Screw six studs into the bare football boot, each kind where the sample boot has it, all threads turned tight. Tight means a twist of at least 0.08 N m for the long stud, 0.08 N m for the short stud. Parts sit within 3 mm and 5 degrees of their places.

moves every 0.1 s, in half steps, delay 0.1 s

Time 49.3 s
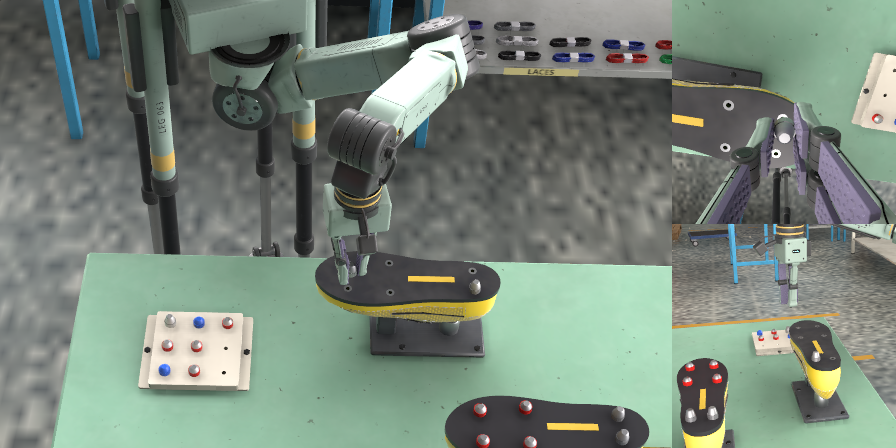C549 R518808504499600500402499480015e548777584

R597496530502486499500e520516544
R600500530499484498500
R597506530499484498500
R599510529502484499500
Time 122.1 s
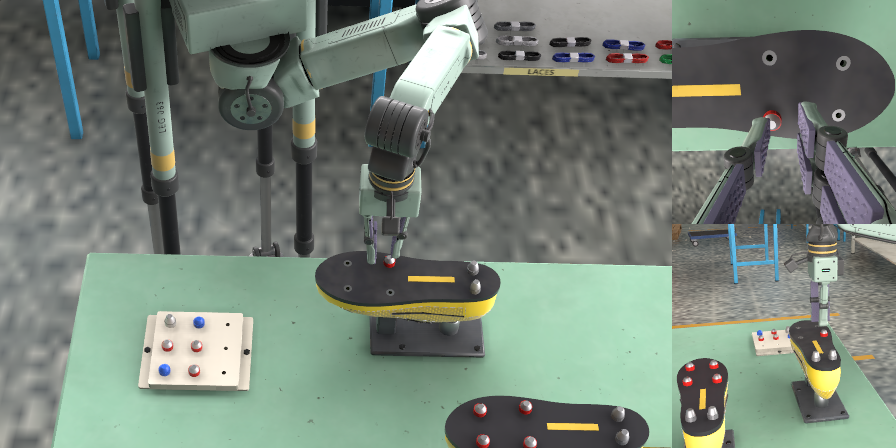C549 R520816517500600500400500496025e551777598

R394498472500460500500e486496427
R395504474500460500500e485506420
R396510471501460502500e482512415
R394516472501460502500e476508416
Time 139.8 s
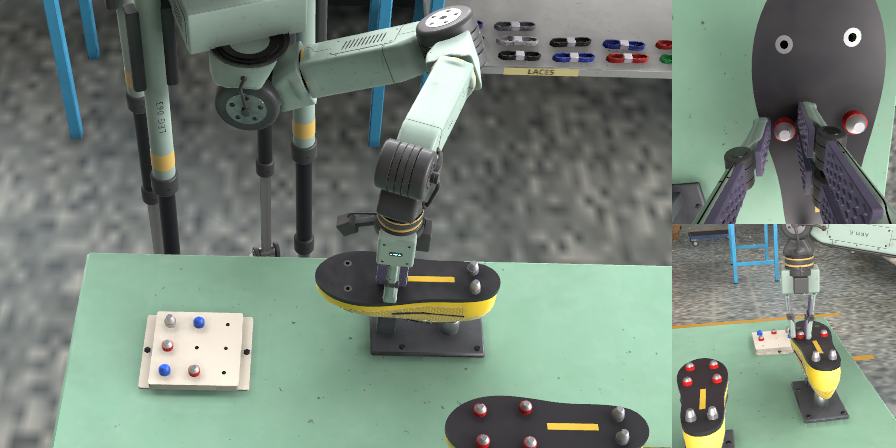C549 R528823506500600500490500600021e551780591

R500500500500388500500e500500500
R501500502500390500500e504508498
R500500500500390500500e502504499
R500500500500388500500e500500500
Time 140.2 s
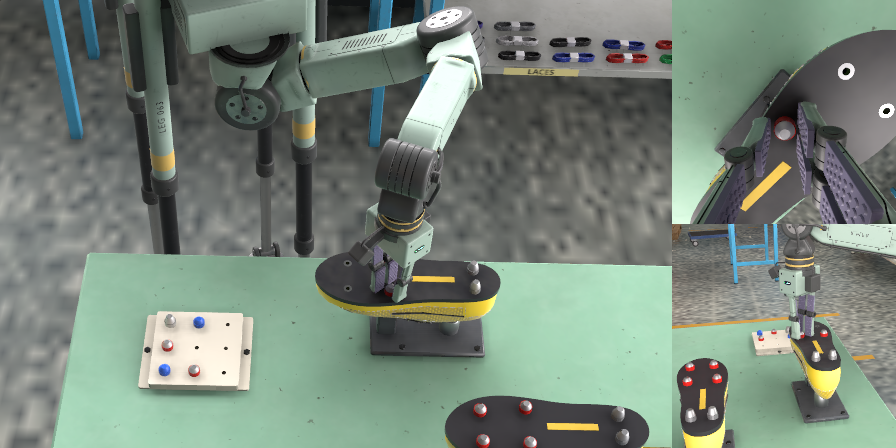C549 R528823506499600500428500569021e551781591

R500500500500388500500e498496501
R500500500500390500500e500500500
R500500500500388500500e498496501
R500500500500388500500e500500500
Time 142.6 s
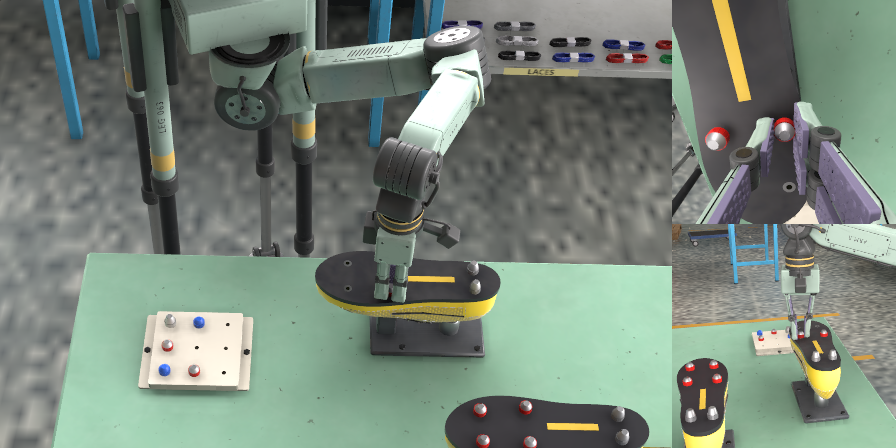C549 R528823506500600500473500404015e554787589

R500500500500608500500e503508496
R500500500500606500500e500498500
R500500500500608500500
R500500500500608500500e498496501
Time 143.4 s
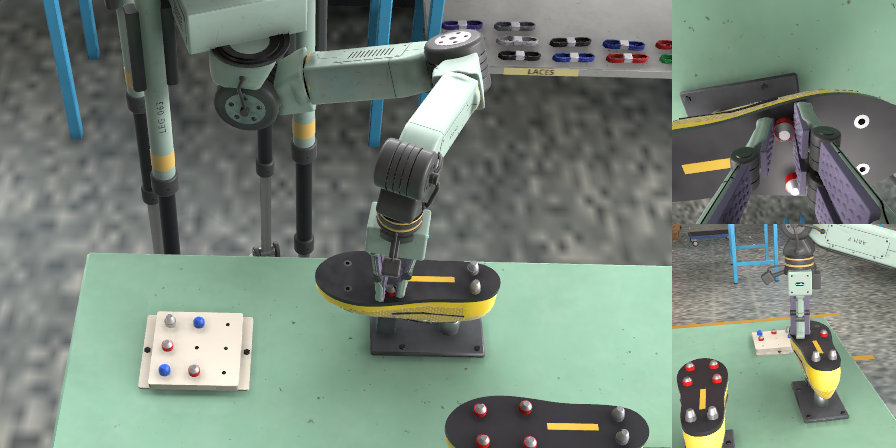C549 R528824505500600500407500537015e554789588

R500500500500606500500e498496501
R500500500500608500500e500502500
R500500500500608500500e498496501
R500500500500606500500
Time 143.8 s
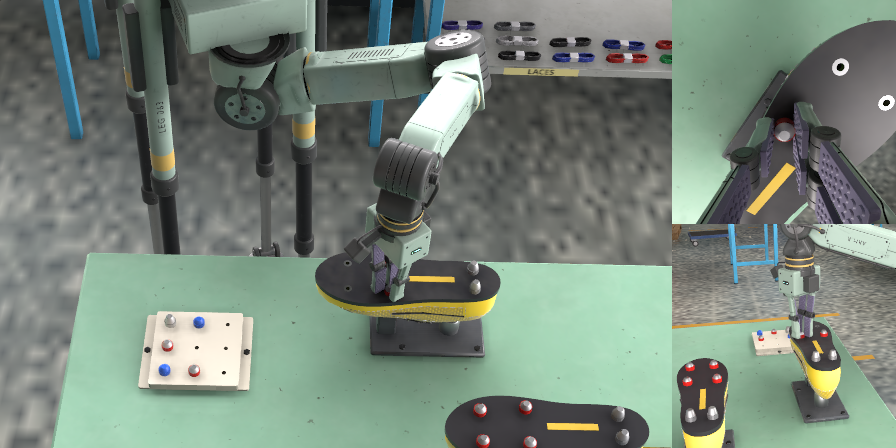C549 R528824505500600500461500592015e554788588

R500500500500606500500e500498500
R500500500500608500500
R502500499499606498500e498496501
R502500499500606500500e499496503
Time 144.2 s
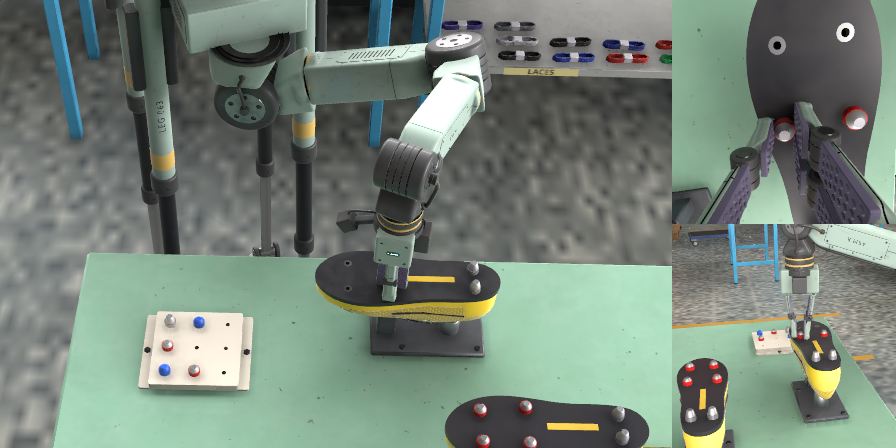C549 R528824506500600500527500596015e555789587

R502500499500608500500e500502500
R502500499500608500500e499498503
R500500500500608500500
R500500500499606498500e504514496
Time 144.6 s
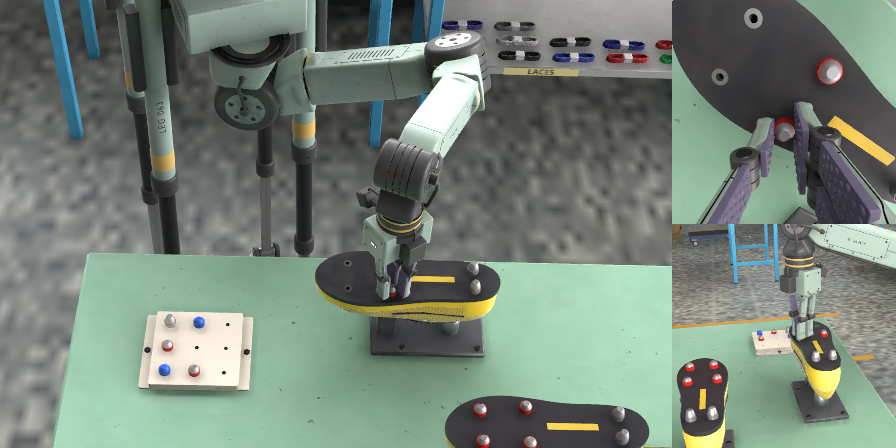C549 R528824506500600501592500540015e554790587

R502500499498600501500e501498502
R502500499498566501500
hold
R502500499500504500500
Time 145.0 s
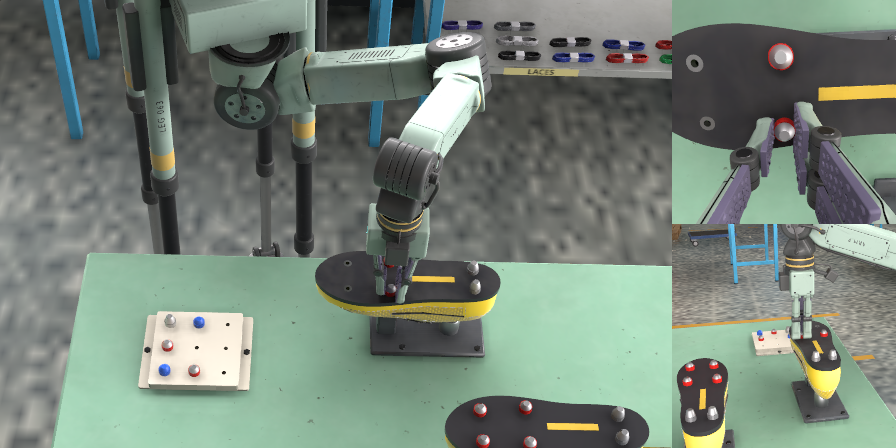C549 R528824506499600500600501493015e555790588

hold
hold
R500500500499476498510
R500500500499450498506
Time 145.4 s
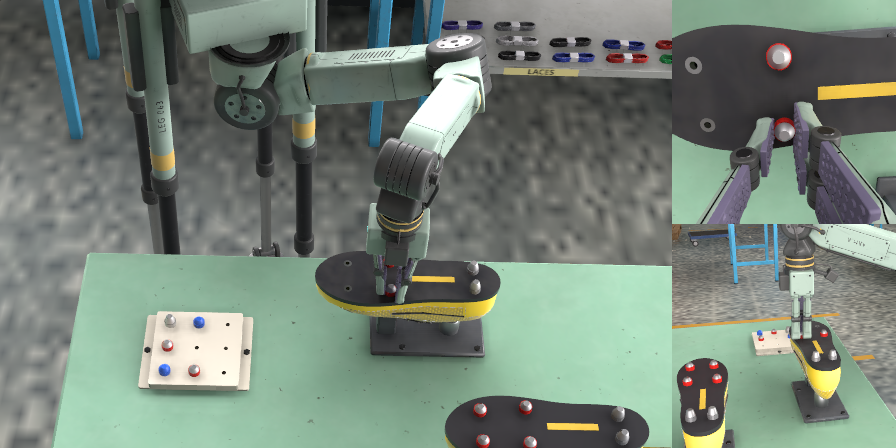C549 R528824506499600500600501494015e555790587

R502500499500422500500e490468512
R499500498501400502500
R500498500500390500500
R500500500500390500500
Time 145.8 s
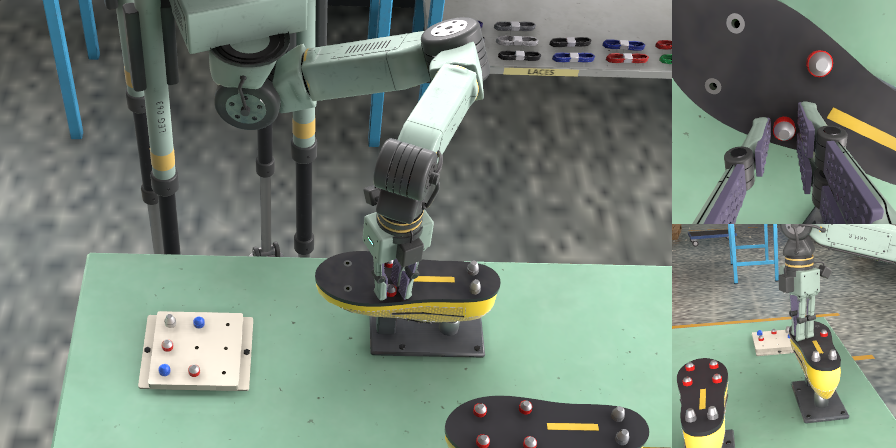C549 R528824506500600500580500560021e552782590

R500500500500388500500e494486505
R500500500500388500500e498498501
R502500499500386500500e502504499
R502498499500388500500e499496503
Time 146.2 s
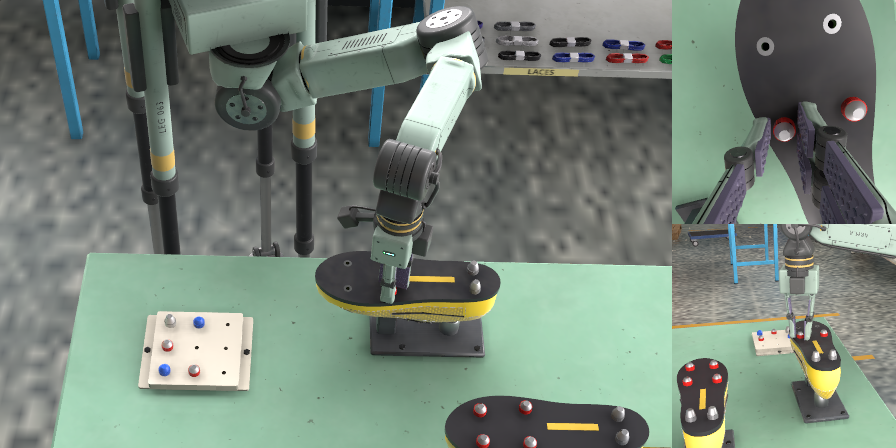C549 R528824506500600500511500599021e551780591

R500500500500388500500e500500500
R500500500500388500500e499496503
R500500500500388500500e501502502
R500500500500390500500e504508498
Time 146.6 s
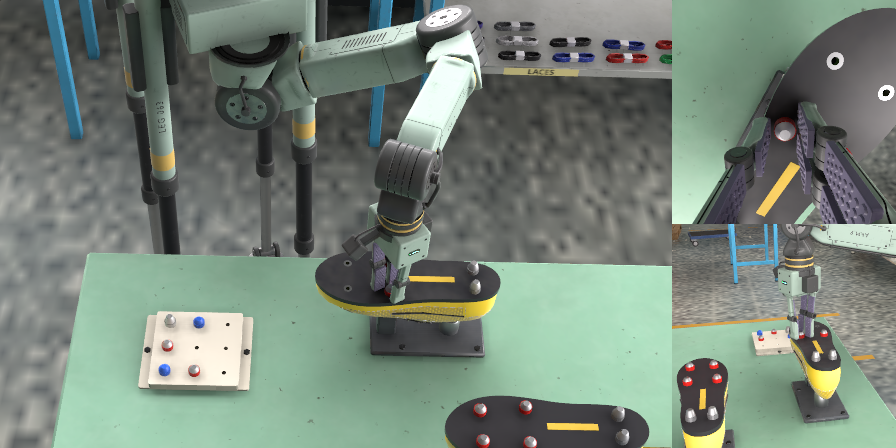C549 R528823505500600500436500577021e551780591

R500500500500386500500e502504499
R500500500500388500500e500500500
R501500502500390500500e499498503
R501500502500390500500e500500500
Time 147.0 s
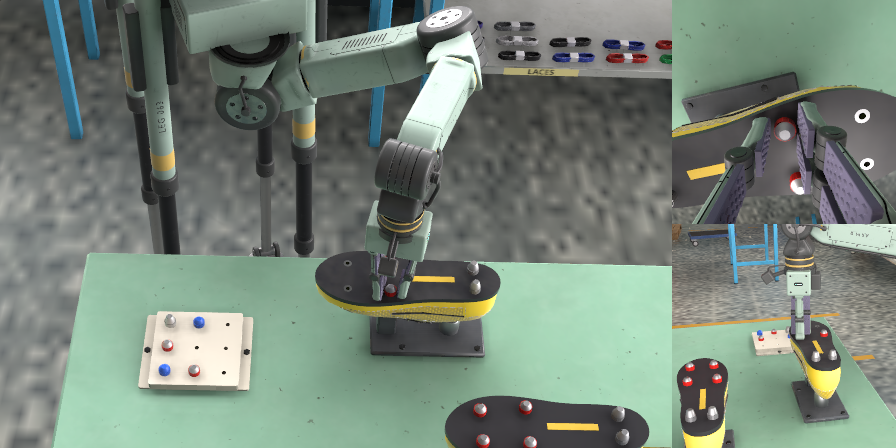C549 R528824506500600500400500505021e551780591

R500500500500390500500e498496501
R500500500500390500500e500500500
R500500500500390500500e500500500
R500500500500390500500e503508496
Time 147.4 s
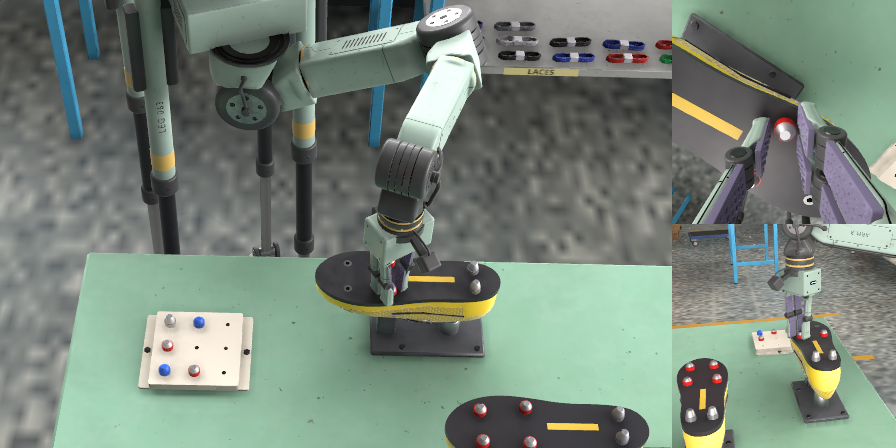C549 R528824506500600500428500431021e551780591

R500500500500390500500e498498501
R500500500500388500500e502502499
R498500501500388500500e498494501
R498500501500388500500e501502497
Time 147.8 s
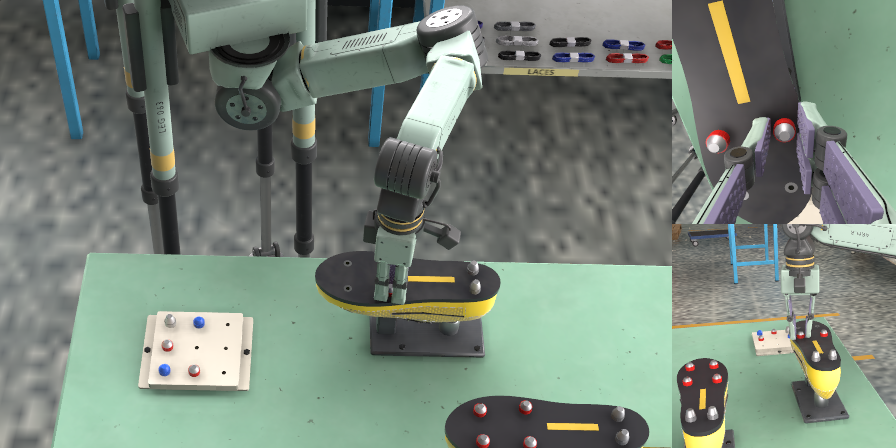C549 R528824506500600500500500400021e551780591

R500500500500388500500
R500500500500392500500e489478505
R500500500500412500500e491482504
R500500500501440502487e504508498
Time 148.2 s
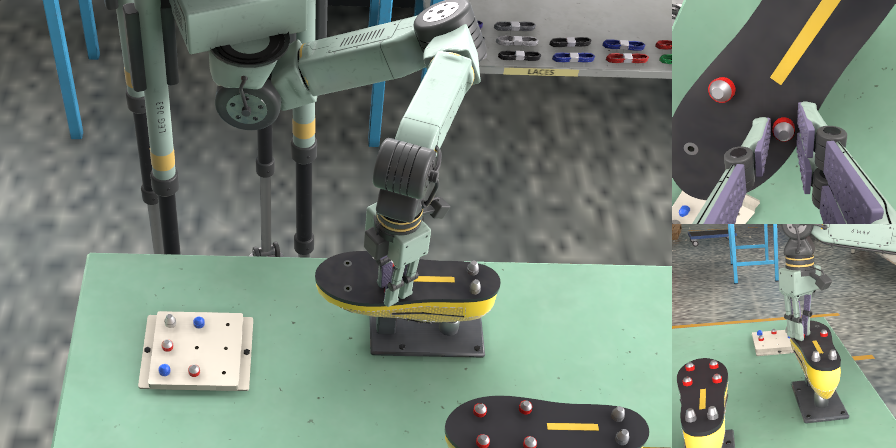C549 R528824506500600500568500427021e550777592

R500500500501486502500
R500500500500532500500e512526492
R500500500500572500500
R502500499500596500500
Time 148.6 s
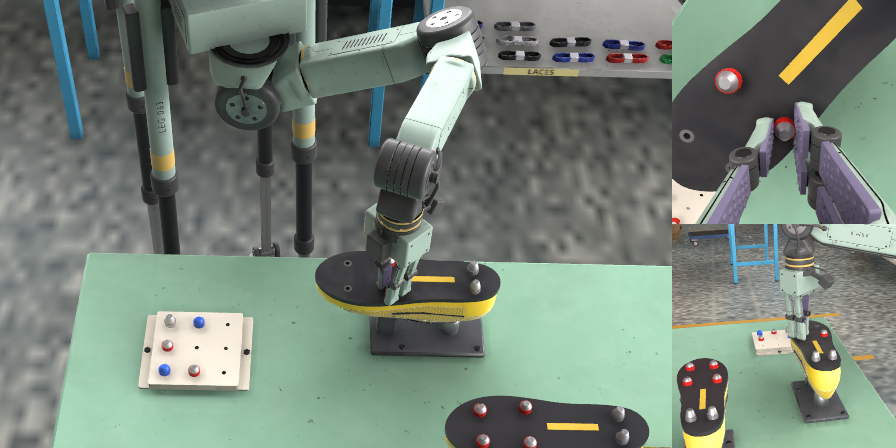C549 R528824506500600500556500417015e552782590

R502500499500604500500
R502500499500608500500
R502500499500608500500e508524494
R502500499498608501500e504510498
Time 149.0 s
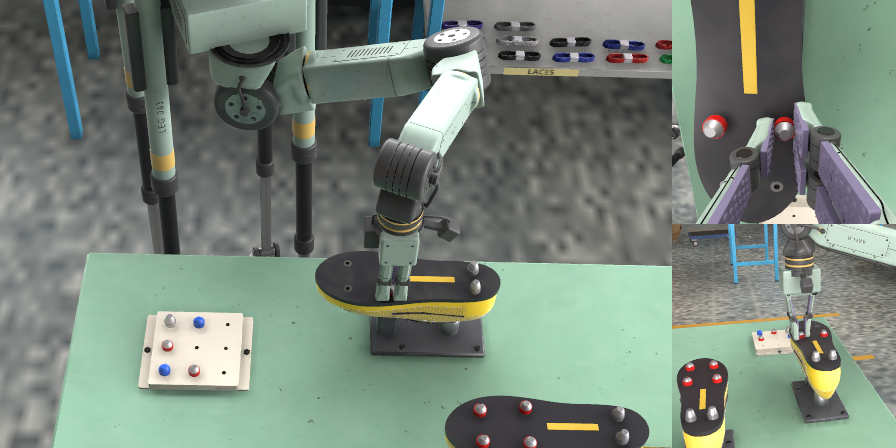C549 R528824506500600501491501400015e554788588

R502500499498606501500e502506499
R502500499500606500500e499496503
R502500499500608500500
R502500499500606500500e499498503
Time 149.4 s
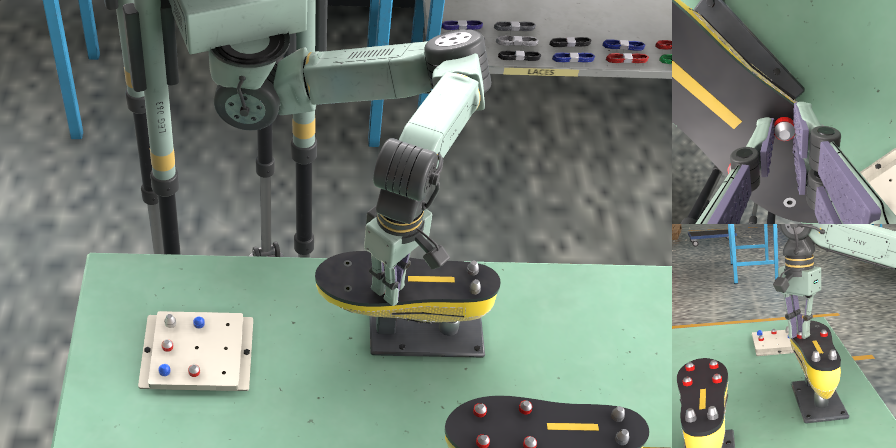C549 R528824506500600500418500443015e555789588

R502500499500608500500
R502500499498608501500e499496503
R502500499500608500500e499494503
R500500500500606500500e498490505
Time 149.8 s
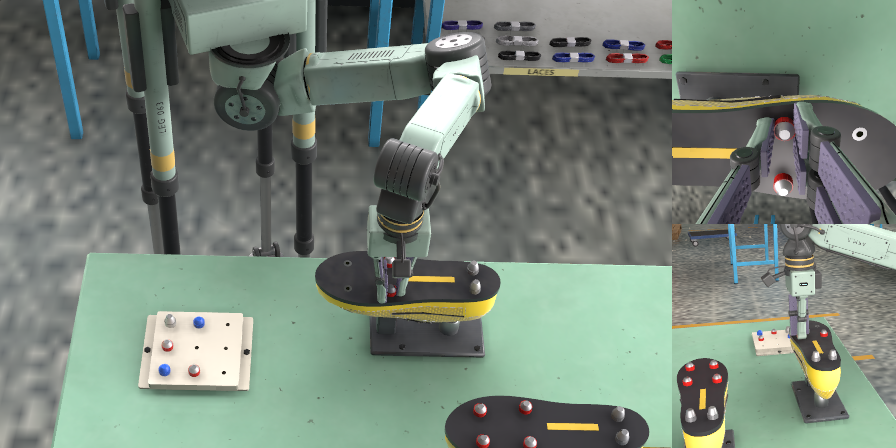C549 R528824506500600500401500517015e554789588

R500500500500608500500e499496503
R500500500500608500500e502504499
R500500500500608500500e500498504
R500500500500610500500
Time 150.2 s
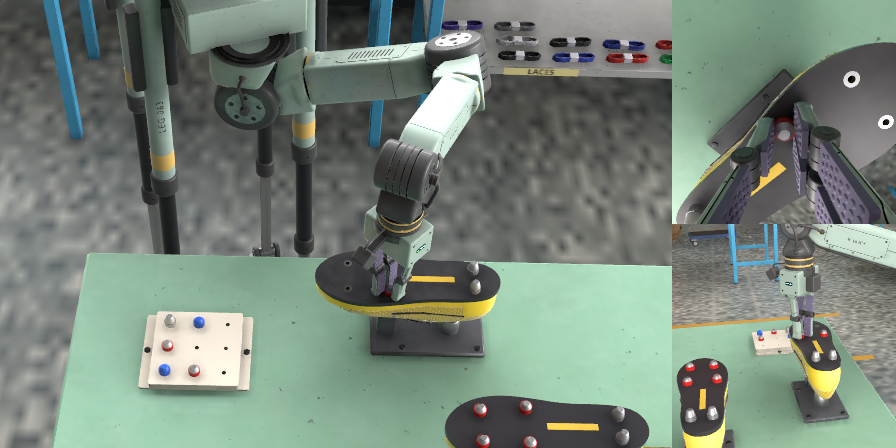C549 R528824506500600500442500582015e554789588

R500500500500610500500e499498503
R500500500500608500500e501502502
R500500500500608500500e500496504
R500500500500606500500e501500502
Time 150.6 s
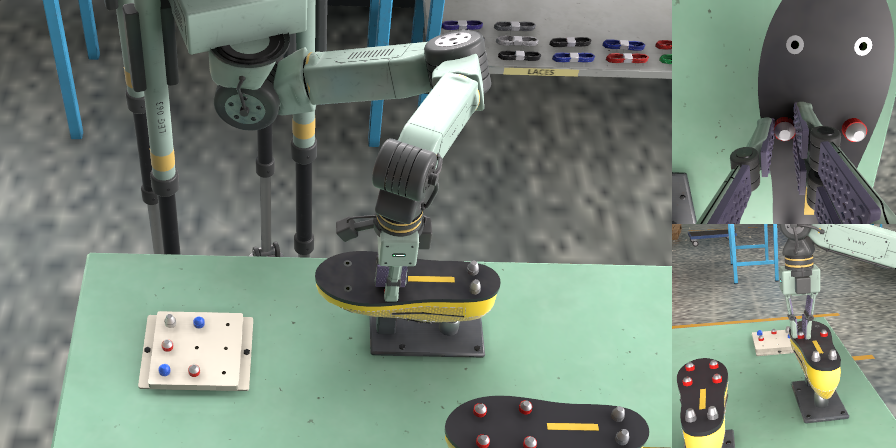C549 R528824505500600500517500598015e554789588

R500500500500608500500e503506501
R500500500500606500500e501502502
R500500500500608500500e502506499
R501500502500610500500e499496503
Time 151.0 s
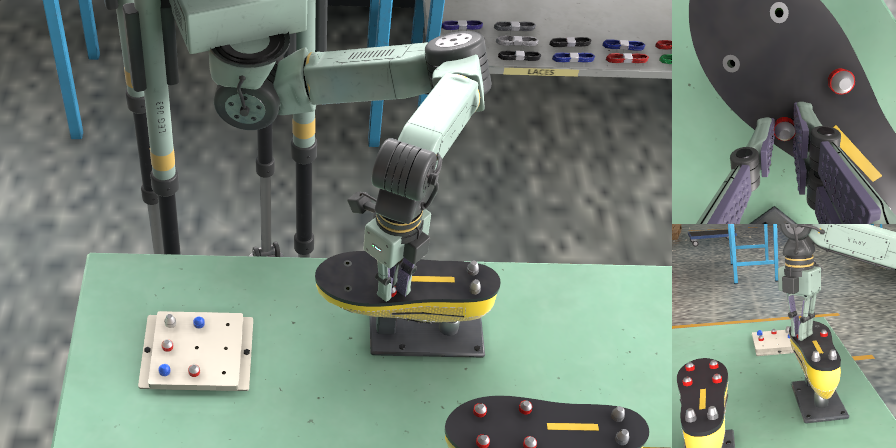C549 R528824506500600500582500557015e555790587

R501500502500606500500e501500502
R501500502500600500500
R500500500500562500500
R500500500500526500500
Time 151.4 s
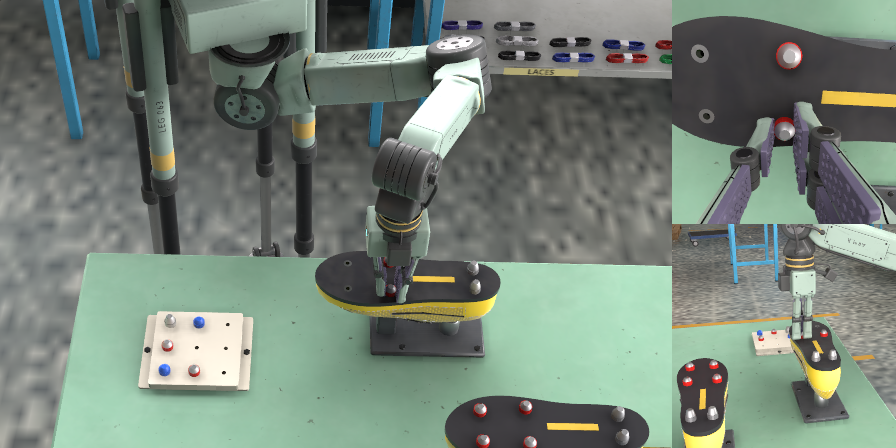C549 R528824506500600500600500495015e555791587

hold
hold
R500500500500478500510
R500500500500452500507
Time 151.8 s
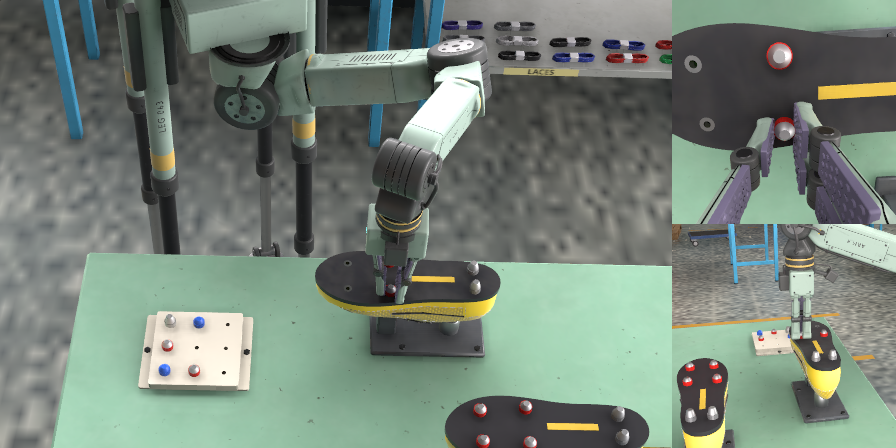C549 R528824506500600500600500499015e555791587

R502500499500424500500
R500500500500404500500e489464514
R500500500500392500500
R500500500500394500500
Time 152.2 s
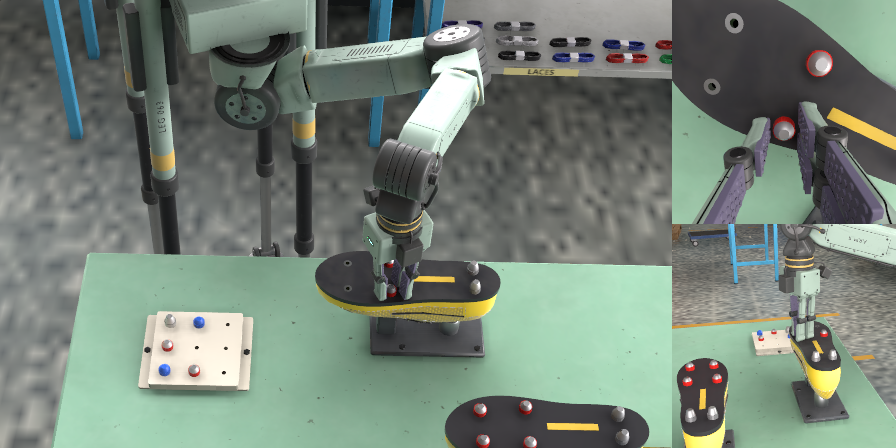C549 R528824506500600500580500560022e553785589

R502500499500392500500
R500498500498392501500e493484508
R500498500498390501500
R500500500500390500500e500500500
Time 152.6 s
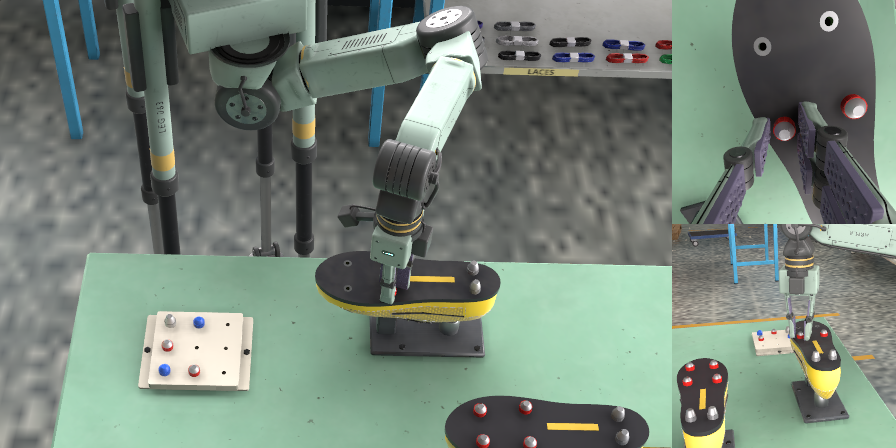C549 R528824505500600500513500599022e551780591

R500500500500394500500e503506496
R500502500500392500500e505512497
R502500499500392500500e500500500
R500498500500392500500e502502499
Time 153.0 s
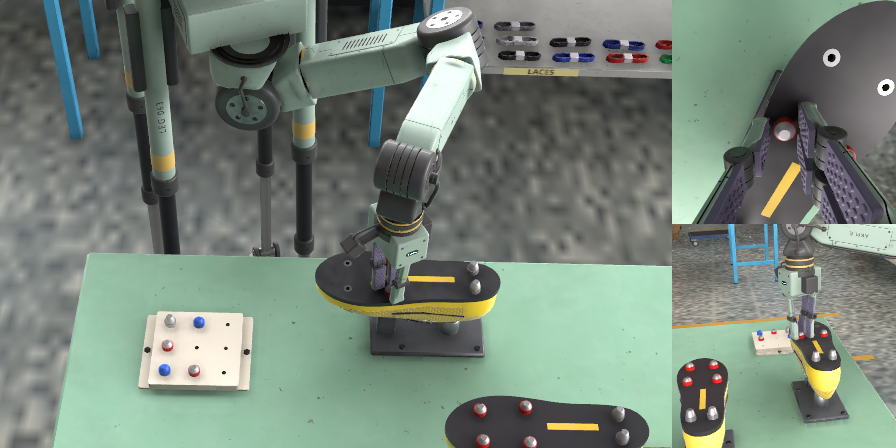C549 R528824506500600500448500585022e551781591

R500500500500390500500e501500502
R500500500500392500500e503504501
R501500502500392500500e499498503
R500500500500392500500e501502502
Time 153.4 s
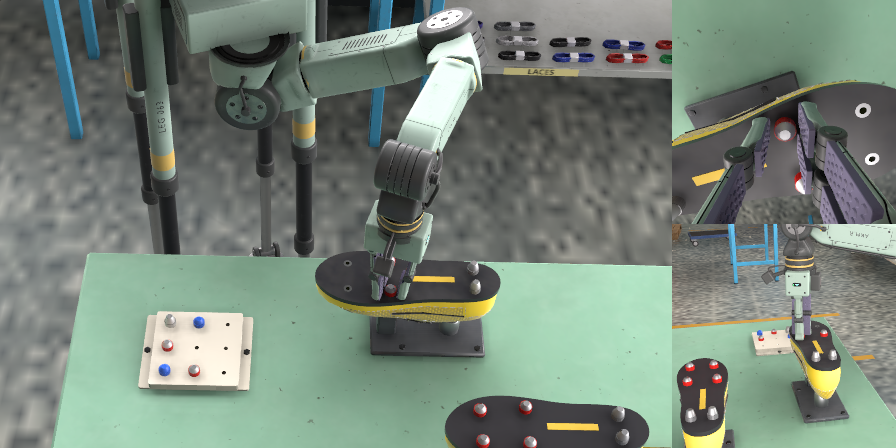C549 R528824506500600500401500512022e552781591

R500500500500392500500e499498503
R500500500500392500500e500500500
R501500502500392500500e499496503
R500500500500390500500e502502499
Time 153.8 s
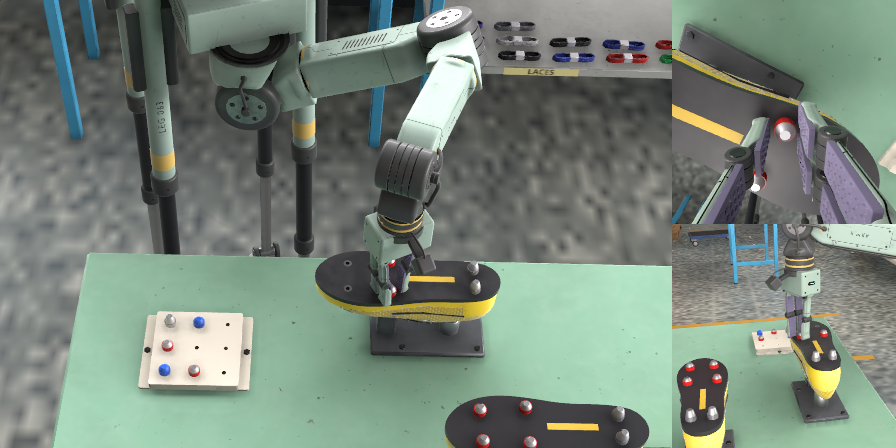C549 R528824506500600500421500439022e551780591

R500500500500390500500e498498501
R500500500500392500500e500502500
R500500500500392500500e498498501
R498498501500392500500e502502499
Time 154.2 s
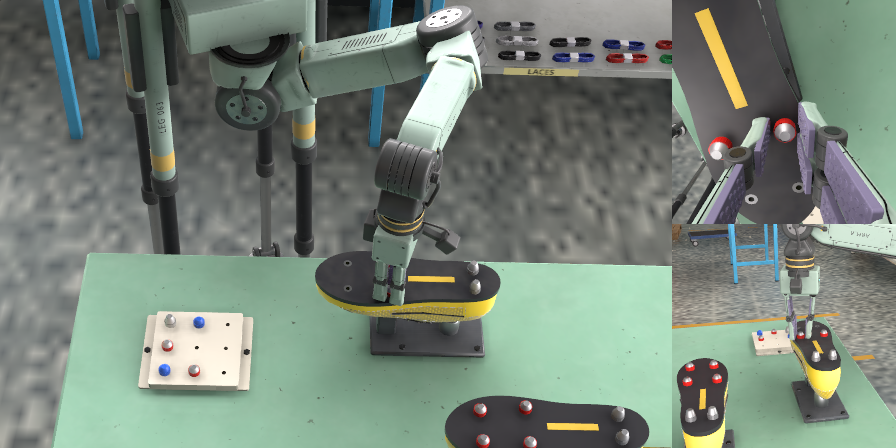C549 R528824506500600500488500401022e551780591

R498500501500390500500e500498500
R500500500500394500500e501502497
R500500500500414500500
R500500500500440500487
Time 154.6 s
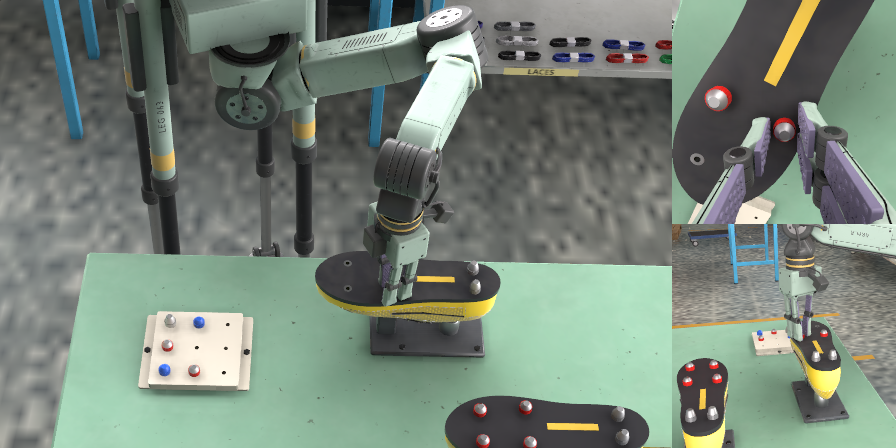C549 R528824506500600500558500419022e551780591

R500500500500486500500
R500500500501532502500e508518494
R500500500500570500500
R500500500500592500500
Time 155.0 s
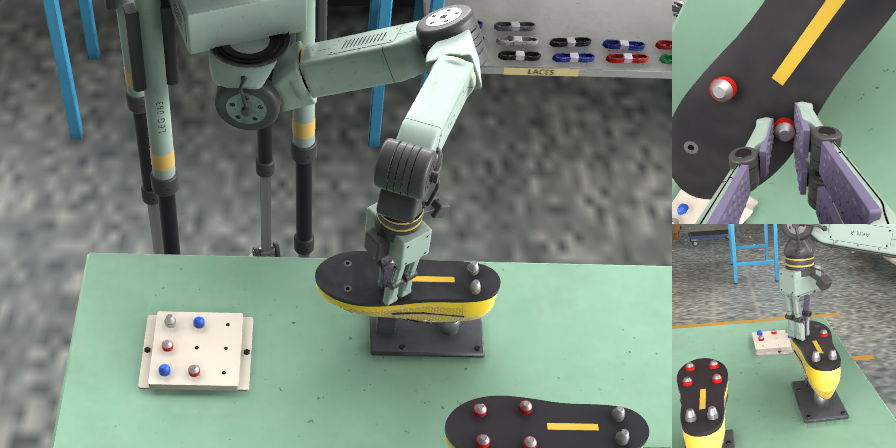C549 R528824506500600500546500411015e552782591

R500500500500602500500
R500500500500602500500
R500500500500602500500
R500500500500604500500e503510496
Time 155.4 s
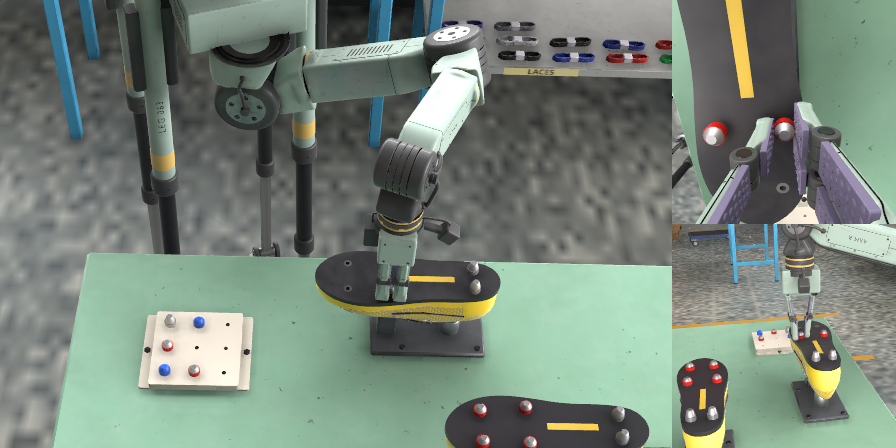C549 R528824506500600500483500401015e554787589

R500500500500604500500
R500500500500602500500e498496501
R500500500500602500500
R500500500500604500500e499496503
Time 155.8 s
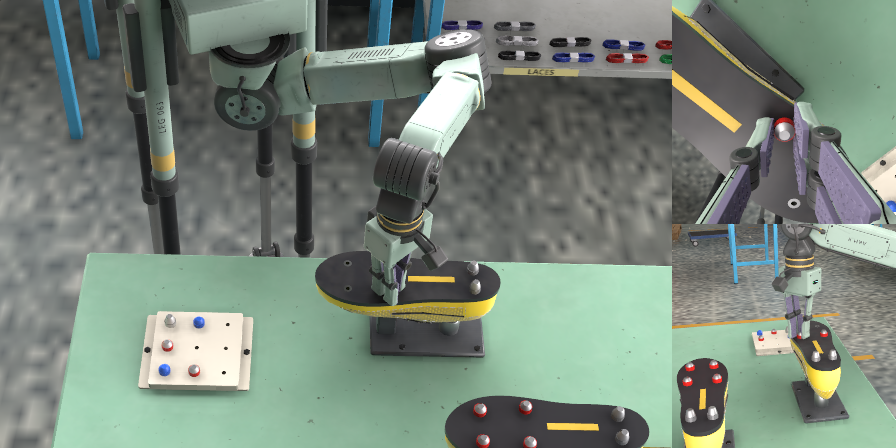C549 R528824506500600500415500447015e554789588

R500500500500604500500e498494501
R500500500500600500500
R500500500500602500500e499500498
R501500502500604500500
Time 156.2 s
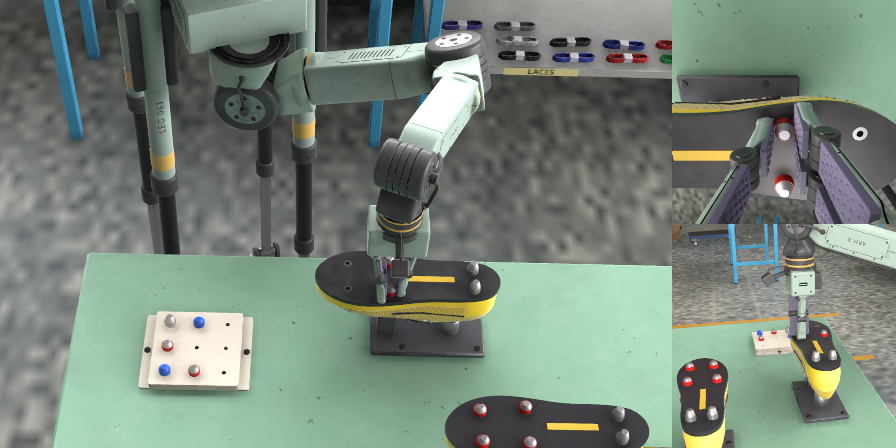C549 R528824505500600500402500519015e554789588

R501500502500604500500e498494501
R500500500502596499500e498492501
R500500500500562500500
R500500500500524500500
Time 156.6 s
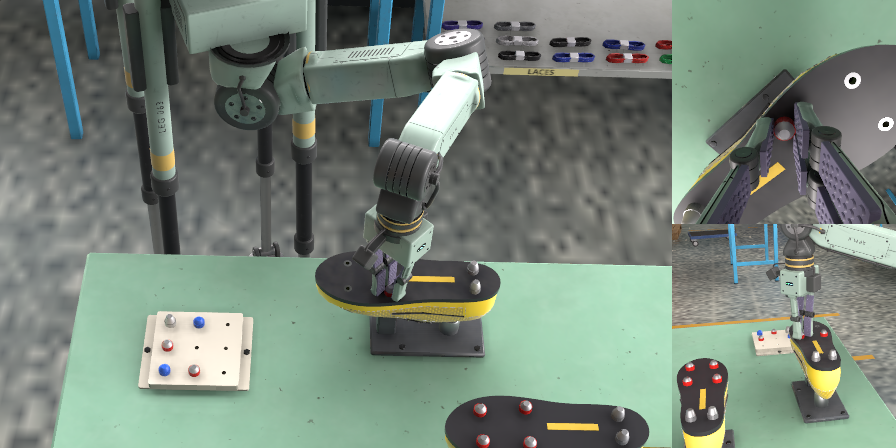C549 R528824506500600500431500573015e554789588

hold
hold
R500500500500502500510
R500500500500502500506
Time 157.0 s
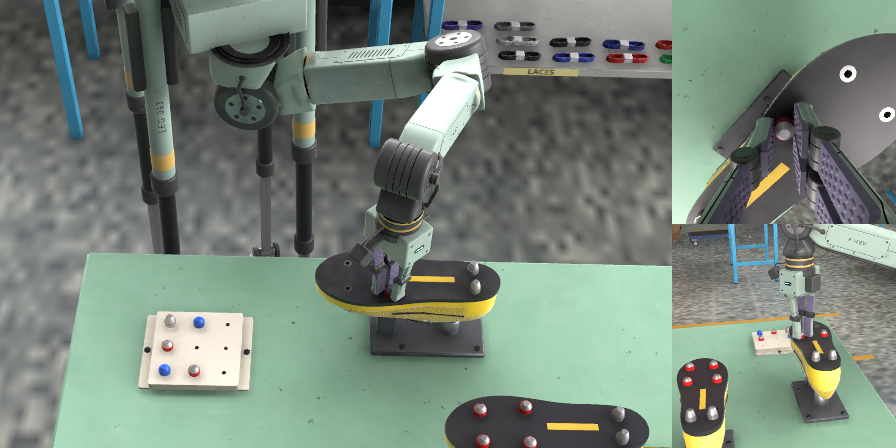C549 R528824506500600500433500575016e554789588

hold
hold
R500500500500496500500
R500500500500484500500
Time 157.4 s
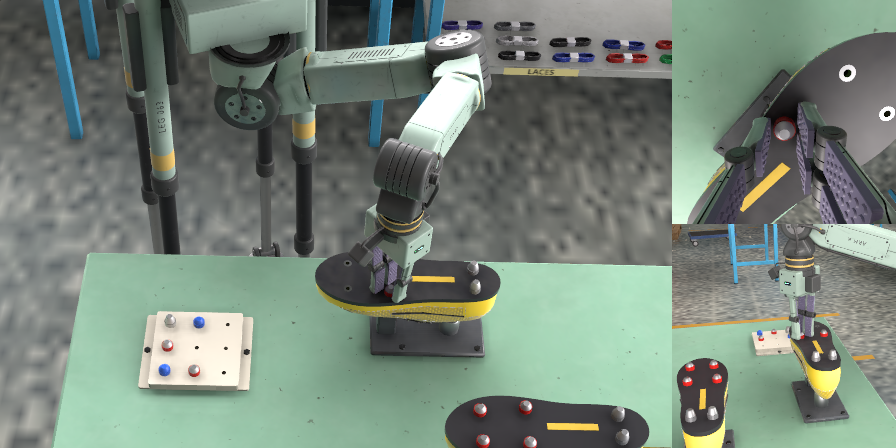C549 R528824506500600500434500575021e554789588

R500500500500468500500
R500500500500448500500
R500500500500434500500
R500500500500440500500
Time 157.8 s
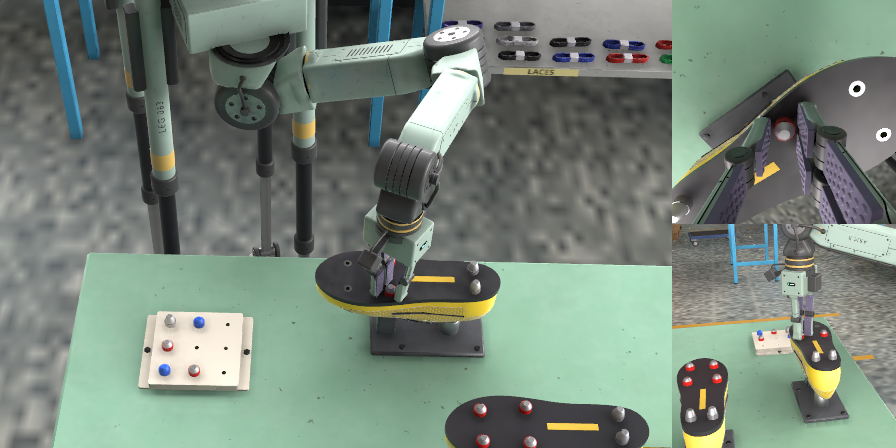C549 R528824505500600500412500548021e553786589

R503496501500456500500
R501480502500476500500
R493464499500488500504
R459460489500482500500
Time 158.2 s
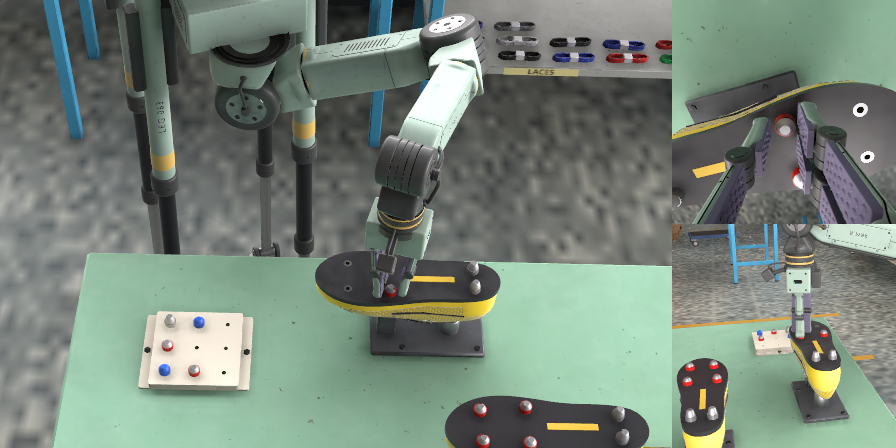C549 R528820506500600500404500527021e552782590

R423466480500470500500
R401480476500464500500e476482447
R394492477500462500500e479494439
R396502476500462500500e480508434
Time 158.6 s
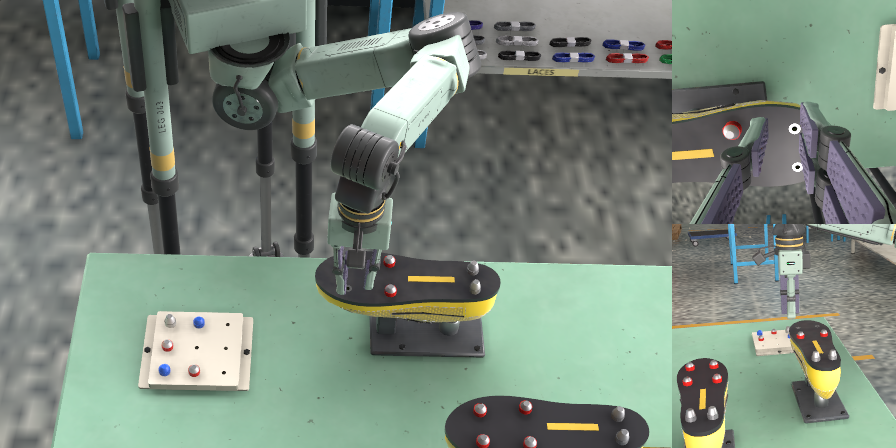C549 R509815501500600500400500503025e547777580

R396506476500460500500e473498437
R393514478501460502500e471504432
R395520478500460500500e469506433
R396528476498460501500e468520427
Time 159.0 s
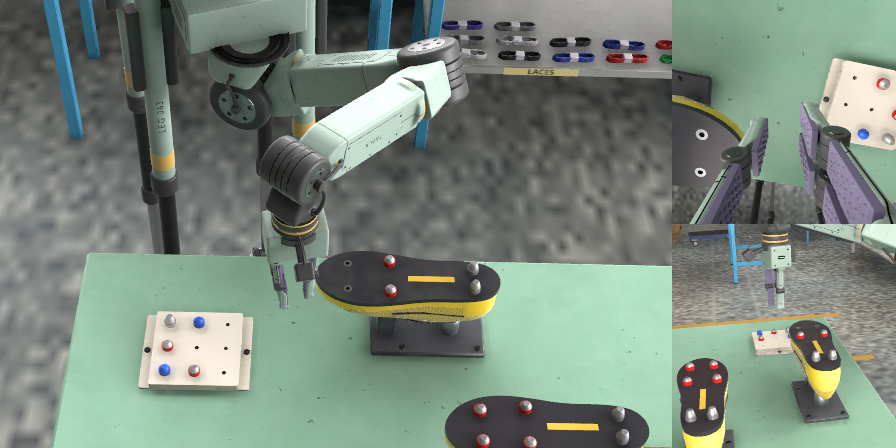C549 R486818496501600500403501474025e540778565

R403532475498460501500e465520430
R404542478499460503500e460512437
R410554480501460502500e461520439
R421566481500462500500e468538440
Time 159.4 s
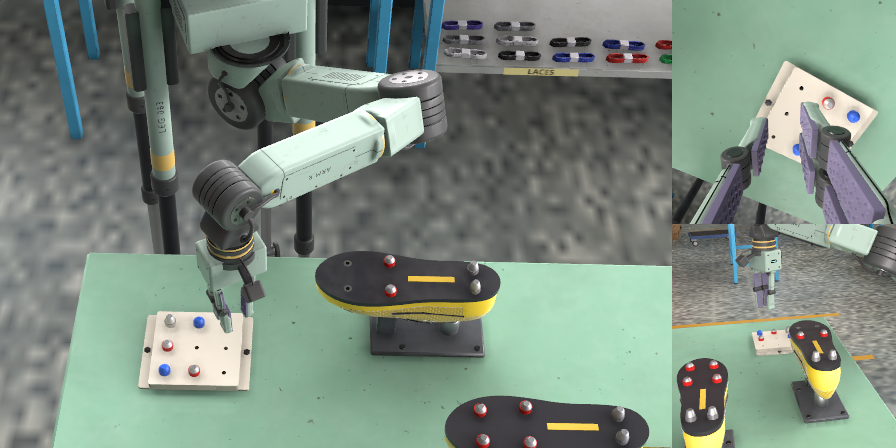C549 R467826492500600501415501448025e532781551

R431578483498460501500e472536449
R452578488498460501500e482524469
R470572495498462501500
R487556497498470501500
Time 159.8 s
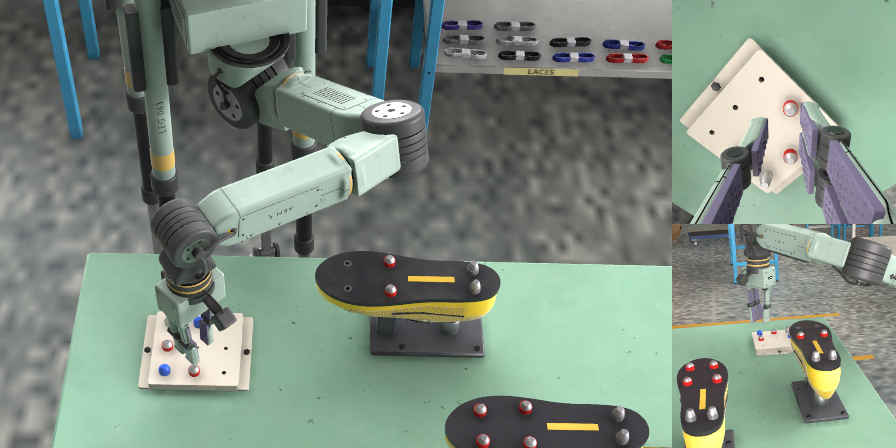C549 R456841489501600500431501428025e528786544

R496540497498478501500
R500518500499488503500
hold
hold
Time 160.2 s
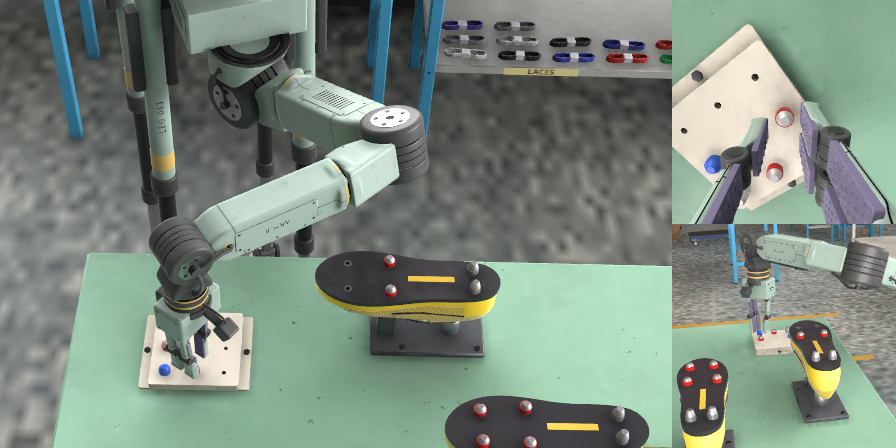C549 R455848489500600500441500419025e528788543

R500500500500500500500
R500502500
R499514498
R499526498
R499528498
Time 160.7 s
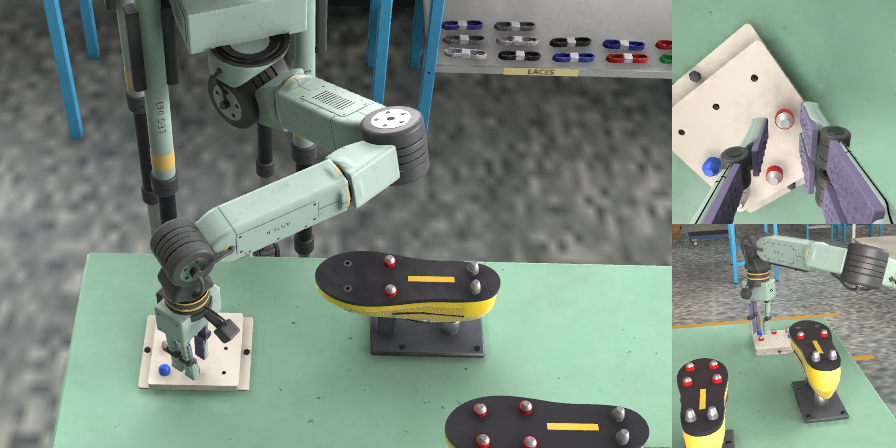C549 R455850489500600500441500419025e528790542

R500524500
R501514502
R500508500
hold
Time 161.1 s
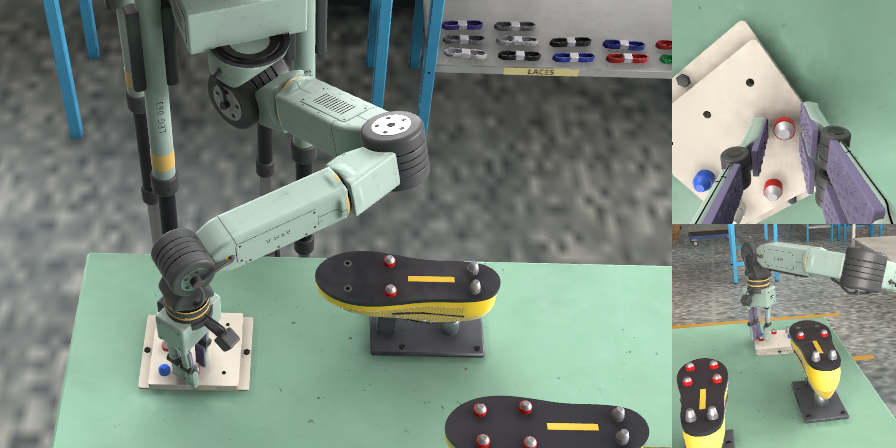C549 R455854489500600500441500419025e528791542

R500502500
R500500500500500500483
hold
R500500500
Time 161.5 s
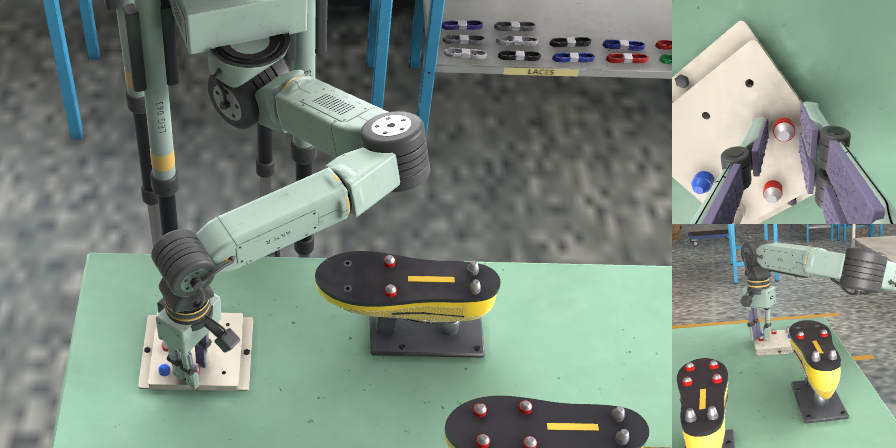C549 R455854489500600500441500419020e528791542

hold
hold
hold
hold
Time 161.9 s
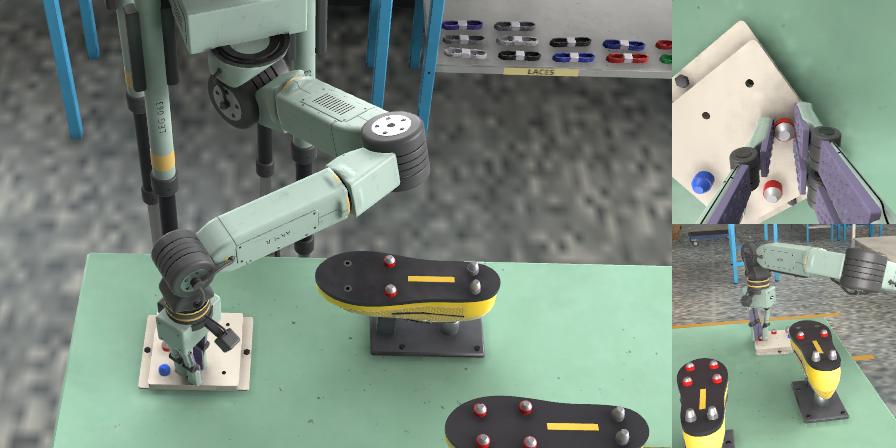C549 R455854489500600500441500419015e528791542

hold
R500482500
R501460502500498500500
R507434505500484500500e499474512
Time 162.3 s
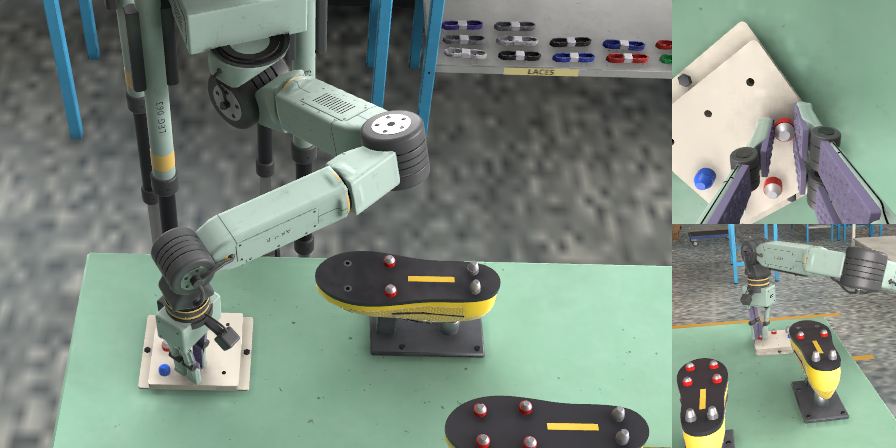C549 R455850489500600500442500419015e528789543

R518418509500468500500e506486513
R533412517502460499500e517484525
R548418525502460499500
R558430531502462499500
